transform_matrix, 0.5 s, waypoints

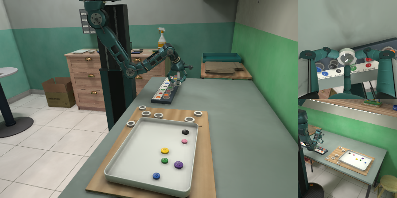R -56 438 76, 0 0 -100, 64 -77 0, 43, tips 0 -31 136, 26 15 136, -25 14 136. Base. Camera 1164 508 509, -89 -20 -41, -20 98 -4
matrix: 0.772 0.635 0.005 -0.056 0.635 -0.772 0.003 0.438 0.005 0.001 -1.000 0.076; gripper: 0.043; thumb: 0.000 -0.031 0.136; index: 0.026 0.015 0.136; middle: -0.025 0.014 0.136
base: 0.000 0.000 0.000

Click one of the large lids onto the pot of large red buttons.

matrix: 0.656 0.754 0.001 -0.253 0.755 -0.656 -0.001 0.423 0.000 0.001 -1.000 0.077; gripper: 0.028; thumb: 0.000 -0.024 0.133; index: 0.020 0.008 0.132; middle: -0.019 0.008 0.132
